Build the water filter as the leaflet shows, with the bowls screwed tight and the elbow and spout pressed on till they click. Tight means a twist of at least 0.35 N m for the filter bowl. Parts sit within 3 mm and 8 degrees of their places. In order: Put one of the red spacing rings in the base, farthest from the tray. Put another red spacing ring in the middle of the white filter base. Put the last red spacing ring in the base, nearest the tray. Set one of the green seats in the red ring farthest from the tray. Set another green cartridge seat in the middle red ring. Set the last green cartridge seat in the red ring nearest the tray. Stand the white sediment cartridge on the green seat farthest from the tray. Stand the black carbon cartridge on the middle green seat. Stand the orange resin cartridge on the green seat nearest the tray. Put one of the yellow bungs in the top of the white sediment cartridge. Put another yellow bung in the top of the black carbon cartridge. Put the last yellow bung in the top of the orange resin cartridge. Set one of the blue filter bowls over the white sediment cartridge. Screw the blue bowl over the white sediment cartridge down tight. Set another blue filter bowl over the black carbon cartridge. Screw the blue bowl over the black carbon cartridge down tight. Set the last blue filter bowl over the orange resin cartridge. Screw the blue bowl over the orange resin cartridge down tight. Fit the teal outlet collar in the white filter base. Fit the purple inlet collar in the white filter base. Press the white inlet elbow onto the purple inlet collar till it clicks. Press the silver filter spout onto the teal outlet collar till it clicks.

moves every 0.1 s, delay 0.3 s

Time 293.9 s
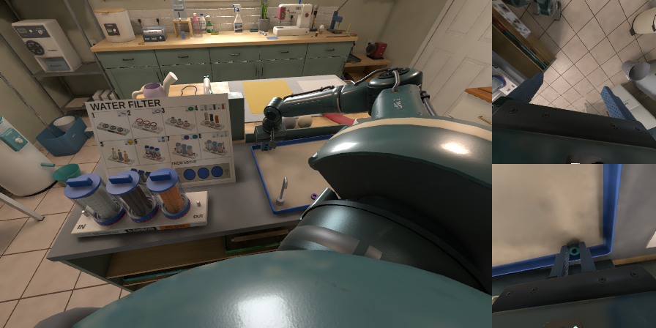C546 R521629398496597523402501479021e575542342 L373551209500600501430500429110e396530145 E455546

R493463481499491500500
R489475470500487500500
R485486464500485500500
R483494461500483500500
R480498461500482500500
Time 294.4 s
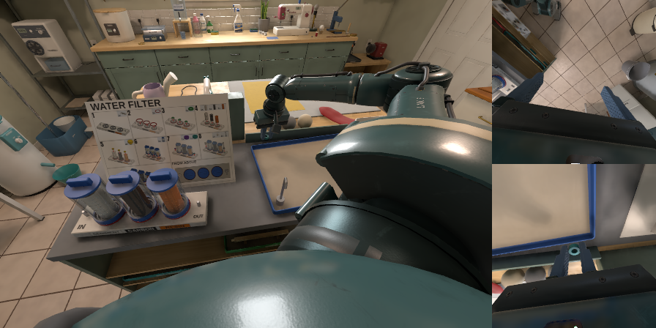C546 R519610392494597523404501470021e582539338 L373551209500600501430500429110e396530145 E455546

R480498462499483500500
R478497462499483500500
R477497463500482500500
R475498465500482500500
R474498465499483500500
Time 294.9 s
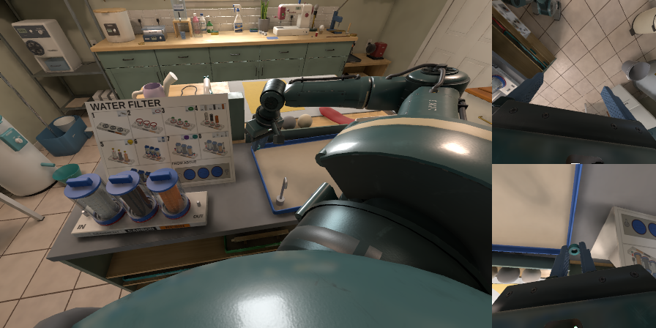C546 R509606371487597520418501442021e586539335 L373551209500600501430500429110e396530145 E455546

R473497466499483500500e484497511 Le501500500
R472497467500483500500e481495513
R470496469500483500500
R469498469500482500500
R468497471500482501500
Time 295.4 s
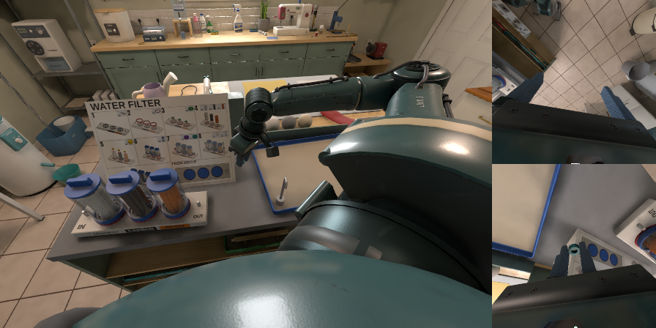C546 R494604350481597514444501417021e579538340 L373551209500600501430500429110e396530145 E455546

R467497472500483501500
R466497473500483500500
R466499474500483500500e460496512
R468508478499484500500e462498510
R472518482499486500500
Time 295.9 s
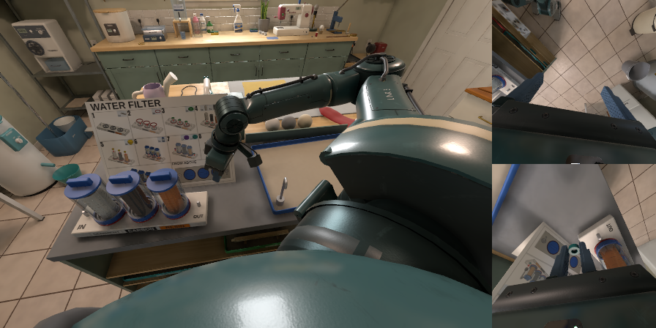C546 R478603336477597508471501404021e565538347 L373551209500600501430500429110e396530145 E455546

R482525489500491501500
R492526495
R499516499
R500505500500500500500
hold
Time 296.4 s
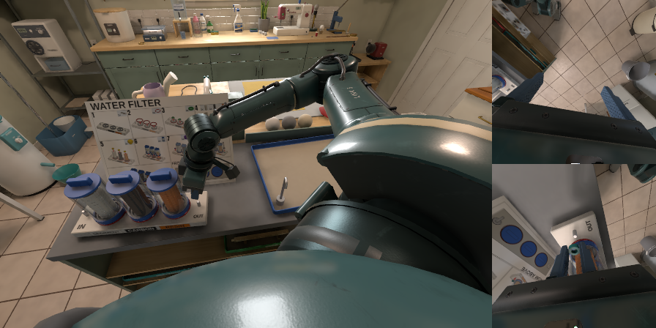C546 R464612326476597501495500400021e546540352 L373551209500600501430500429110e396530145 E455546

hold
R502506499
R503511498500500499500
R502511498
R500509499
